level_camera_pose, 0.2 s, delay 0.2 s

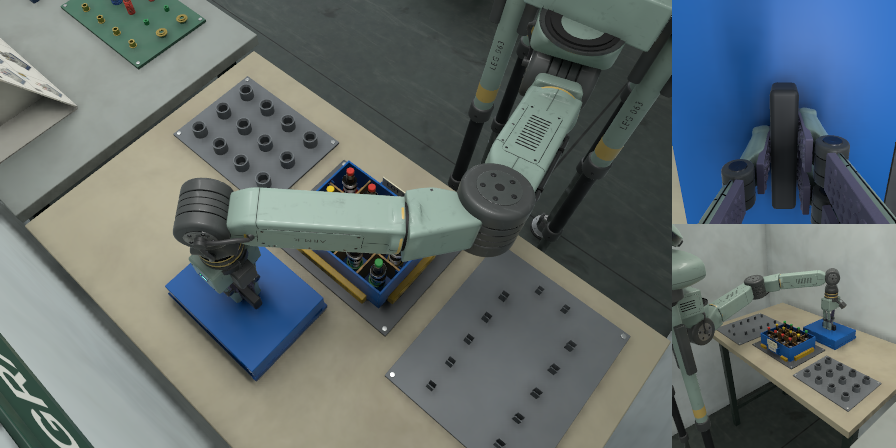R -173 825 328, 1 100 0, 68 -1 74, 16. Base. Camera 890, -2 88 47, 100 2 0
R457706332501600500568499574016 B500500500

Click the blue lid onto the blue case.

R463687336500600500568500574000
